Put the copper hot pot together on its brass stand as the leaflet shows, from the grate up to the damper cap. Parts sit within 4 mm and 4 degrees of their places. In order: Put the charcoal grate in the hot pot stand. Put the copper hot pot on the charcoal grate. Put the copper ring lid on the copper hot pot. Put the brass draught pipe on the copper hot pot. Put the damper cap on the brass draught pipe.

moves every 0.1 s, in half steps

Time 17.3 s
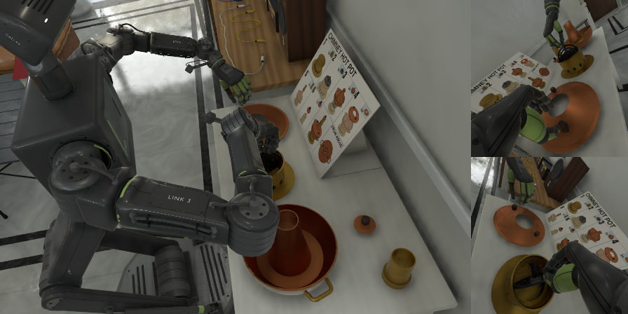C547 R490689431500600500552500585000t516543622i520552625m504549622r487549622l472551609e484635333 L470704509521595477436531571035t515478625i521428626m504428625r488427622l472425609e377642532

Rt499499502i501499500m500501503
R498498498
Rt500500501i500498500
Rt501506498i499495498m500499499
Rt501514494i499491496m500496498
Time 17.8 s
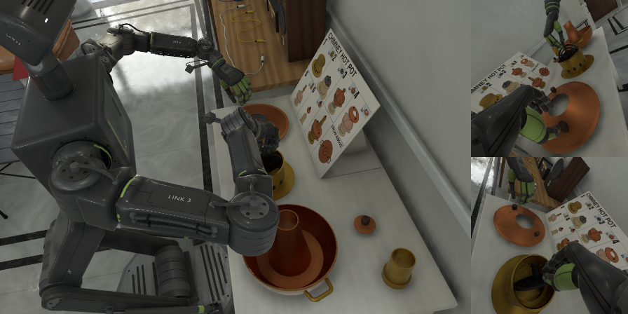C547 R489690431500600500552500585000t515543623i521552625m504550624r487551621l472553609e484635333 L470704509521595477436531571035t515478625i521428626m504428625r488427622l472425609e377642532

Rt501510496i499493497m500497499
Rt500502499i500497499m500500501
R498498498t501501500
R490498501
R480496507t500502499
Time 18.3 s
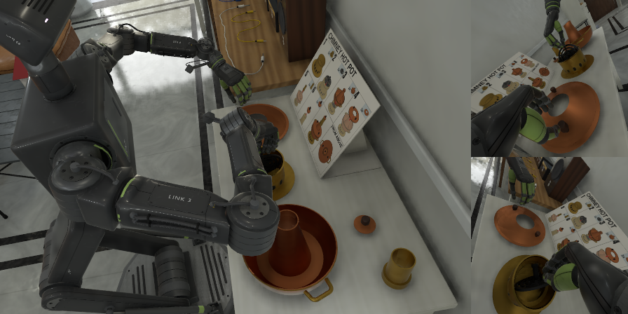C547 R488690431500600500552500585000t515542624i521552625m504550625r487551621l472553609e484635333 L470704509521595477436531571035t515478625i521428626m504428625r488427622l472425609e377642532

R473502512m500500499
R471508514
R480516505t501503500
R492520492
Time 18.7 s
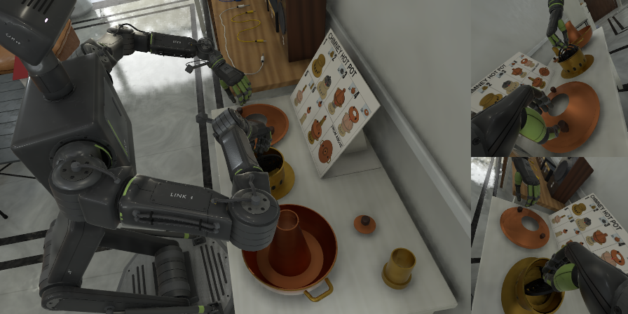C547 R484692434500600500552500585000t515542624i521552625m504550624r487551621l472553609e485637337 L470704509521595477436531571035t515478625i521428626m504428625r488427622l472425609e377642532

R501516482
R503506478
R503500478
R503502478
